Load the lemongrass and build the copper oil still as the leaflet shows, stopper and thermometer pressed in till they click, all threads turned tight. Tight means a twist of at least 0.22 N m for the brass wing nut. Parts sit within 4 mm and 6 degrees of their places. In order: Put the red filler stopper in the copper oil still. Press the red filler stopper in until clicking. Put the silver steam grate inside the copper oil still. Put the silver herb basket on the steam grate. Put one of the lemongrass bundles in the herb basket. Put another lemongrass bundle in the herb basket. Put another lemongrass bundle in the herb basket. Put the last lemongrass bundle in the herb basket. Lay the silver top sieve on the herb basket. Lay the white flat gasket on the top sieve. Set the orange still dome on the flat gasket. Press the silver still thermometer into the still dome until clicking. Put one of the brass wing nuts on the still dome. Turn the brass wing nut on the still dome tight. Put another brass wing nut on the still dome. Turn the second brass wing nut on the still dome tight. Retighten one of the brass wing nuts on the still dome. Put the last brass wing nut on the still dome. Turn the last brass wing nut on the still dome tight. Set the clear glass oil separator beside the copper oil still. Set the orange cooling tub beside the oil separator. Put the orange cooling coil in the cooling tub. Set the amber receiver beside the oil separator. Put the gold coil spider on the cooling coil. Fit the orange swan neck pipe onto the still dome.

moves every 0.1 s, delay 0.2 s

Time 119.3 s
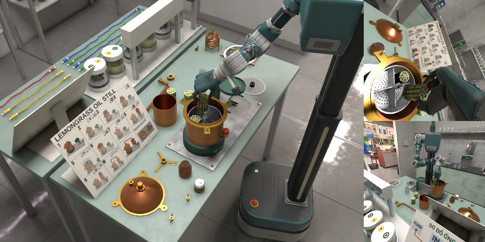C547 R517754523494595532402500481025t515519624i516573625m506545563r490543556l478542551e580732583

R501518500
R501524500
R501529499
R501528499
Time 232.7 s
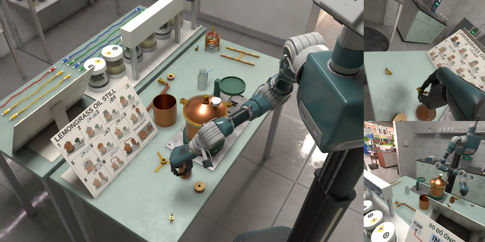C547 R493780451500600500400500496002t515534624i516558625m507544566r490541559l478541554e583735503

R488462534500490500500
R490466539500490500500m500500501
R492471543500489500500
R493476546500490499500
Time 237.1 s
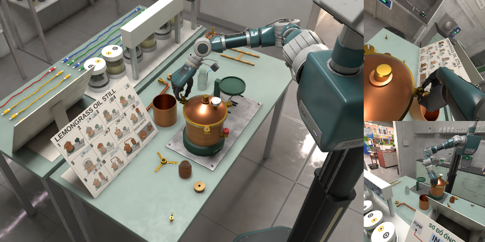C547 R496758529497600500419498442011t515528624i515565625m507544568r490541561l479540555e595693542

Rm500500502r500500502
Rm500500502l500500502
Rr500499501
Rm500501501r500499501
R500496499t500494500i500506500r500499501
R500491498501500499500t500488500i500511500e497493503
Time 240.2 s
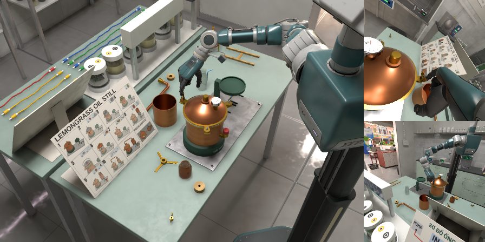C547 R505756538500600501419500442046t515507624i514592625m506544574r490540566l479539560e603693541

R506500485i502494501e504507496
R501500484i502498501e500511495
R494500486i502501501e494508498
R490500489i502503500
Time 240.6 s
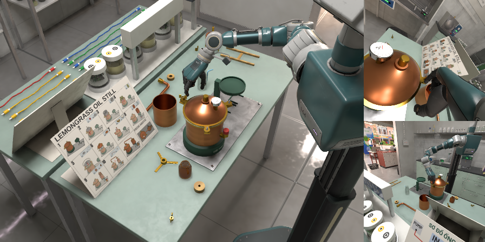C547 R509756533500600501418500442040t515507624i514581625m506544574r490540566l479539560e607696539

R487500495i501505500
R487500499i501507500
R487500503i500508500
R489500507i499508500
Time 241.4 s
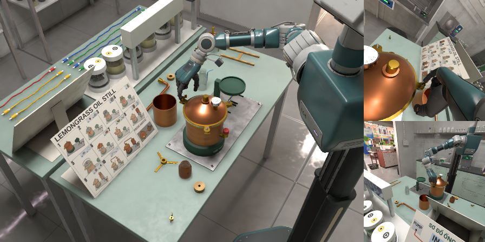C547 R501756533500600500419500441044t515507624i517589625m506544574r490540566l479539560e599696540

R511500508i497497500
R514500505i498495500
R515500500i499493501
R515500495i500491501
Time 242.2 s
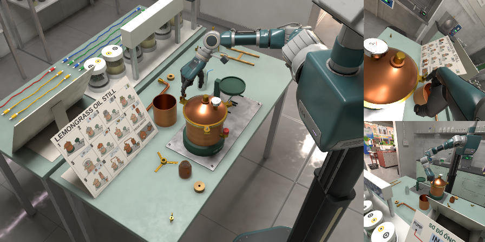C547 R507756536499600501418500442043t515507624i512588625m506544574r490540566l479539560e606697538

R494501487i503500500
R489500491i502503500e488496505
R487500496i501506501
R487500500i500508500
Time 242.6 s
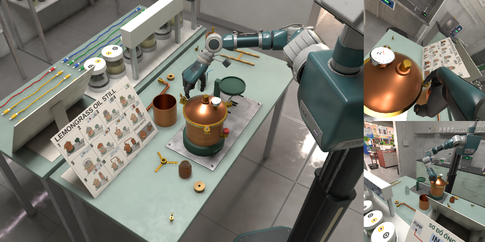C547 R508756531500600501419500442039t515507624i515578625m506544574r490540566l479539560e606697538

R488500504i499509500
R490500508i499509500
R494500511
R498500513i498505499
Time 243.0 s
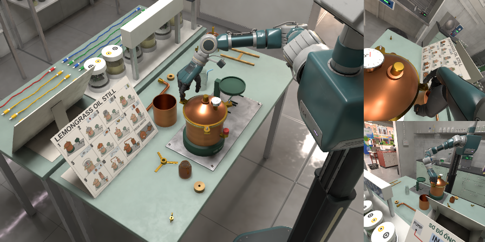C547 R502756531500600500419500441041t515507624i517583626m506544574r490540566l479539560e600696540

R503499513
R508499511i497499499
R512500507
R514499504i498494500
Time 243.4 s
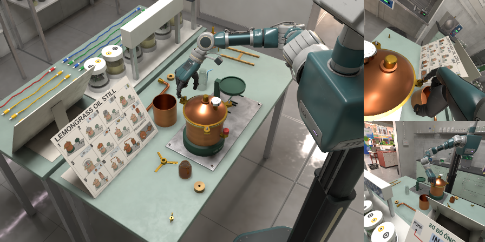C547 R502756536500600500419500441046t515507624i516592625m506544574r490540566l479539560e600696540

R515499499i499492501
R514499494i500490501
R512500489i502489501
R510500486500500499500i503490501
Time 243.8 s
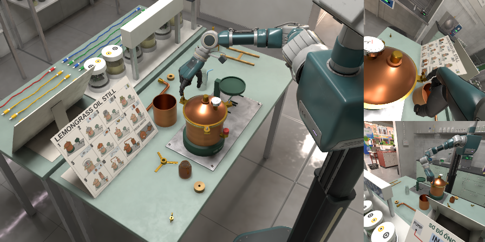C547 R505756537500600501419500442046t515507624i513593624m506544574r490540566l479539560e603697539

R505501484i503493501
R499500485i503498501
R493500488i502501501
R489500492i502504500
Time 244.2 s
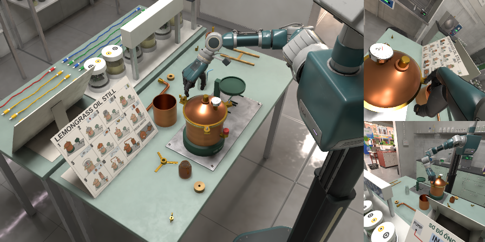C547 R508756533500600501418500442040t515507624i514580625m506544574r490540566l479539560e606697538

R487501497i501506500
R487500501i500508500
R488500505i499509500e487496505
R491500509i499508499
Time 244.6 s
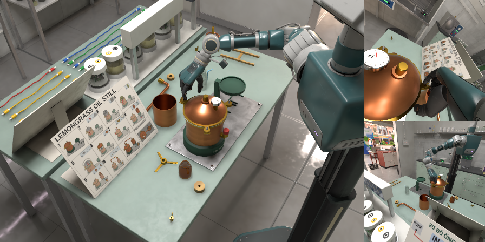C547 R505756530500600500418501442039t515507624i517579626m506544574r490540566l479539560e603697539

R495500512i498508499
R499499513
R504499512
R509499510i498498500
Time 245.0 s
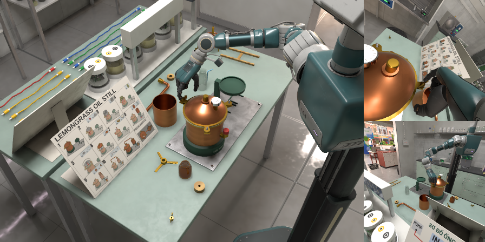C547 R501756533501600500419501442044t515507624i517589625m506544574r490540566l479539560e599696541

R513499507i498496500
R515500503i498493500
R515500497i499491501
R513500492i500490501
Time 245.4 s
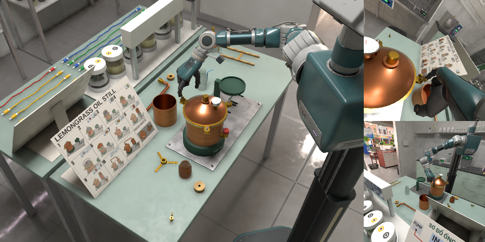C547 R503756537500600500419500442047t515507624i515594625m506544574r490540566l479539560e601696540

R511500489i502489501
R509500485i503490501
R503500484i503494500
R497500485i503499500
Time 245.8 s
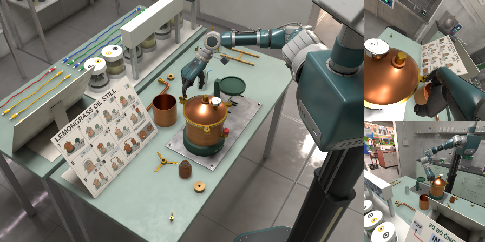C547 R508756535500600501418500443042t515507624i513584625m506544574r490540566l479539560e607697538

R491500489i502502500
R488500493i501504501
R487500498i501506501
R488500502i500507500
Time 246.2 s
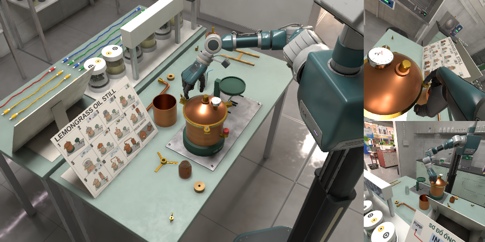C547 R507756531500600501418500442039t515507624i515579625m506544574r490540566l479539560e605697539

R491500506i500508500
R493500509i499508499
R495500507i498508499
Ri498506499
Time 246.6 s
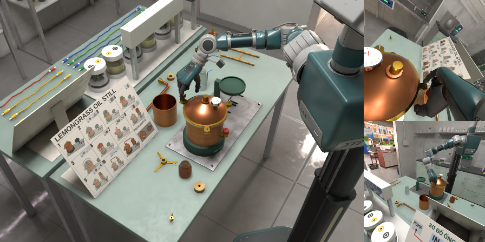C547 R502756532501600500419501442041t515507624i518583626m506544574r490540566l479539560e600697540

Ri497502500
hold
R501499500i497499500
Ri498498500
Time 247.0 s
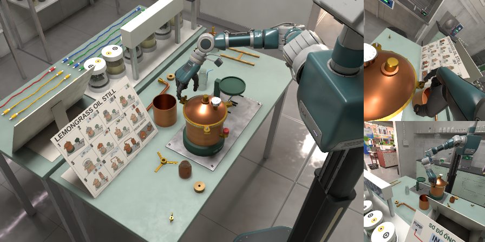C547 R501757533501600500419501442045t515507624i517590625m506544574r490540566l479539560e599697540

Ri498497500
Ri499496500
Ri499496500
Ri499496500
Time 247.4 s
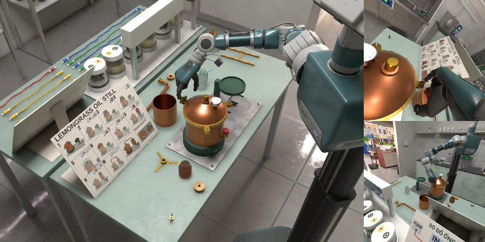C547 R501757533500600500419501442045t515507624i514590625m506544574r490540566l479539560e599697540

Ri499495500
Ri500495500
Ri500495500
hold
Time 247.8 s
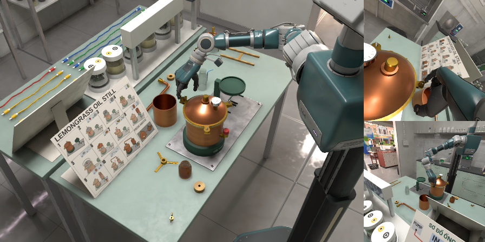C547 R501757533500600500419501442044t515507624i514589625m506544574r490540566l479539560e599697540

R501495499t500505500i500498500e500495502
R501484498t500510500i501499500
R500475490500501500500t500512500
R498476472500504500500t500510500
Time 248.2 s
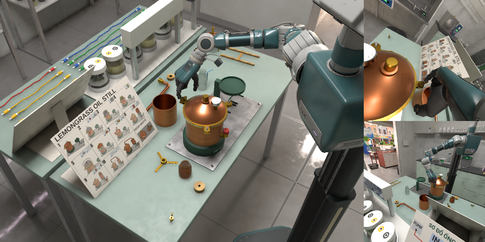C547 R501756533500600501419501442043t515508624i514588625m506544574r490540566l479539560e599696540

R495482456501507500500t500509500
R494486448501508500500t500498500i500495500
R493488446500508500500t500497500i500498500
R493491446499509500500t500502500i500494500
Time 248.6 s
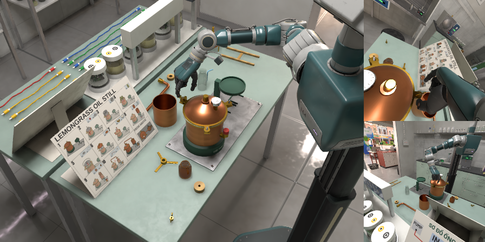C547 R500747523501600501415501447029t515521624i515587625m506544574r490540566l479539560e600693542

R493493446499509501500t500503500i500490500
R494494446500509501500t500503500i500487500
R494495446500508500500t500503500i500489500
R493497445499508500500i500499500
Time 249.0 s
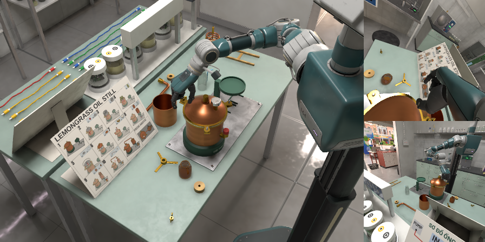C547 R496743501500600501410501457025t515521624i515579625m506544574r490540566l479539560e594693542

R493499446499509500500t500499500i499500500
R494500446500509500500t500499500i500499500
R494502445500509501500t501504499i501493499m500500499r500500499l500500499
R494506445499509501500t500502500i500497500m499500500r500500501l500501500
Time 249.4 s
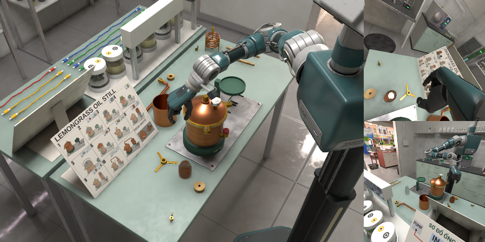C547 R493742479500600501405501469019t515524624i515572625m506544574r490540566l479539560e578699540

R495512447499509500500t500504500i500497500r499500500
R495520450500509500500t500499501i500501501m500500501r500500501
R496527454500509501500t500499500i500501500
R497534460500509501500l500499500
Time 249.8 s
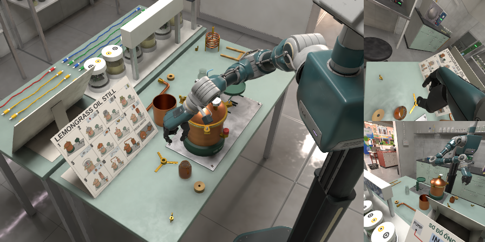C547 R489746454500600501401500484014t515526624i515568625m506544574r490540566l479540560e563722517

R498539466500509500500
R497544470500508500500
R498546472500508501500
R498547473500508501500
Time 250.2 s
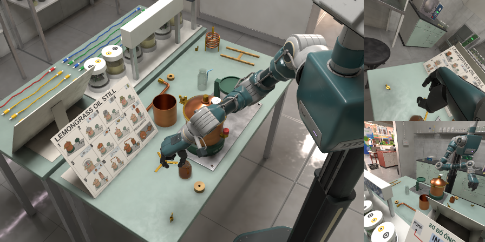C547 R487759439500600501400500496016t515525624i516569625m506544574r490540566l478539560e562731503

R498547474500508501500
R498547475500508500500
R498544477500508500500e501508470
R499539480500506501500e499505475
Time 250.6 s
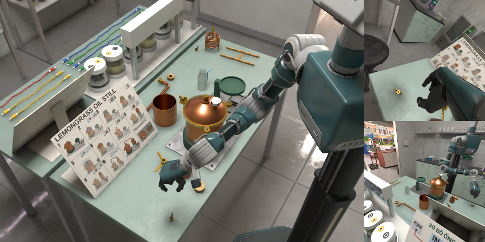C547 R485779428500600501400500508016t515525624i516569625m506544574r490540566l478539560e565738488

R499533486500504501500
R501525493
R501515498500501501500
R502507500
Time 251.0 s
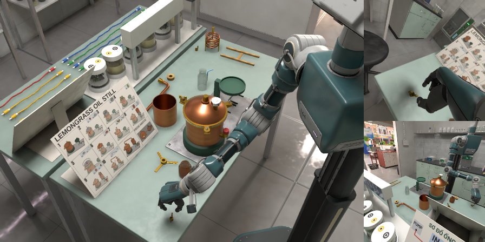C547 R484796419500600501401500517016t515525624i516569625m506544574r490540566l478539560e565740477

hold
hold
hold
hold
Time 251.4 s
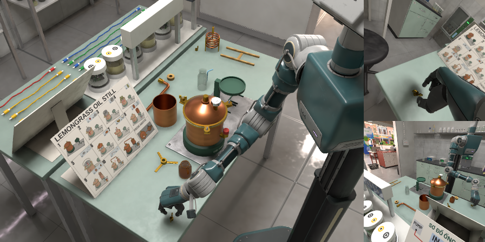C547 R484801419500600501402500517016t515525624i516569625m506544574r490540566l478539560e565741475

R500510499500501500500
R500519498
R501520498500501500500
R501514499
R501508500
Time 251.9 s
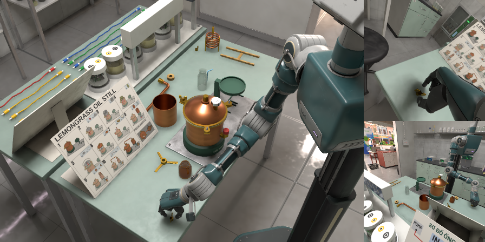C547 R484807419500600501402500519016t515525624i516569625m506544574r490540566l478539560e565741473

hold
hold
Rt500503500i500498500r500500499
Rt501508499i501494499m500500498r500500498l501501498
Rt501512498i501490498m500500497r500500497
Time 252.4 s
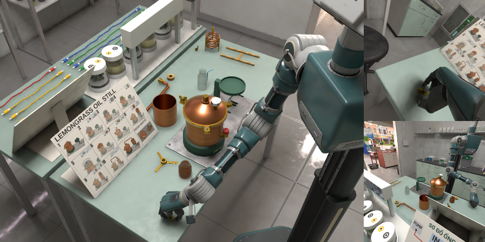C547 R484809419500600501402500519016t515524624i516569625m506544574r490540566l478539560e565741473

Rt501511498i501490498m500500497r500500497l501501497
Rt500508498i500493498m500500497r500500497
Rt500506499i500495499m500500497r500500497l500500498
Ri500495499m500500497r500500497l500500498
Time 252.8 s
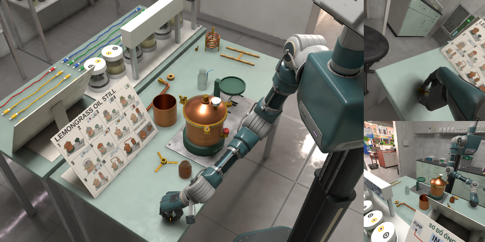C547 R484809419500600501402500519003t516534623i516560624m506544572r490540564l479540557e565741473

Ri501494499m500500497r500500497l500500498
Rt500507498i501493498m500500497r500500497l500501498
R501498499t500508498m500500497l500501498
R501489499i501493498m500500497r500501498l500501498
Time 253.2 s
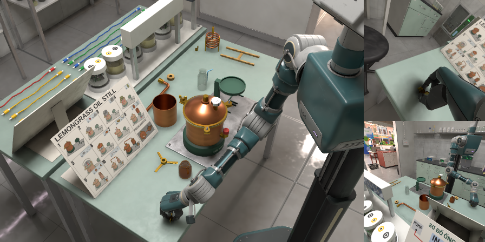C547 R484809419500600501402500519002t516535623i516560624m506544568r490540560l479540554e565741473

R501478499500499500500t501508498m500500497l500501498
R504467500500495500500i501492498m500501498e499498515
R508459500500491500500r499501499e498496522
R511453499500486500500e497495527
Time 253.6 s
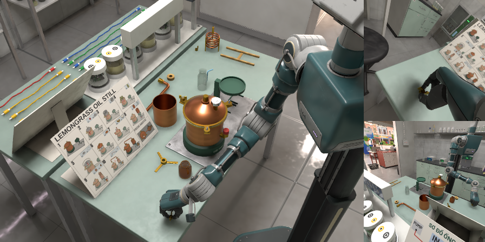C547 R484804419500600501402500518001t515535623i516560624m507544564r490541557l478541552e566741474

R513451498500482500500e495493528
R514449498500481500500t500508498i501491497r500502499e491491527
R514448498500481499500
R514449498500481499500
